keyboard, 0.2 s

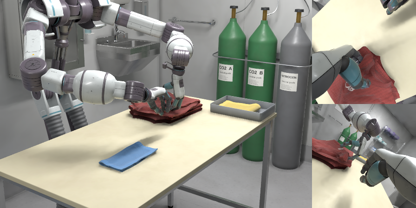R 31 637 1987, 33 87 37, 58 -49 65, 6, tips 21 44 153, 29 72 154, 6 71 155. L 46 663 2217, -58 69 43, -56 -72 41, 60, tips 21 -18 153, 30 -98 155, 6 -99 155. Base. Camera 764, 0 29 96, 100 0 0

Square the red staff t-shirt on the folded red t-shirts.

L> a5 r1 s4 x1
